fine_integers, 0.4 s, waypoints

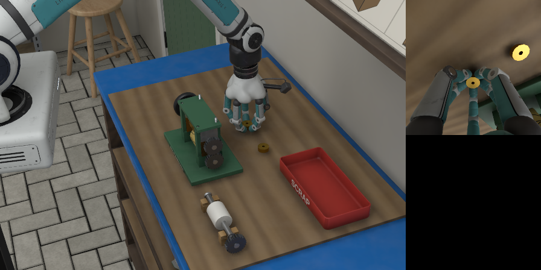R 590 296 30, 0 0 -100, -97 -24 0, 22, tips 0 -19 146, 17 -6 147, 11 15 147, -11 16 146, -19 -6 146. Base. Camera 362 -1067 986, 7 81 -58, 99 -12 -6
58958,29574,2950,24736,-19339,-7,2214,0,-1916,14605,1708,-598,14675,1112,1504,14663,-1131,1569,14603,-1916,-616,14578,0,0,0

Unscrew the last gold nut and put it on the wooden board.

58889,29573,2181,24741,-19345,-4,2307,0,-2016,14605,1827,-591,14688,1126,1625,14684,-1147,1690,14616,-2031,-620,14586,-14,11,0
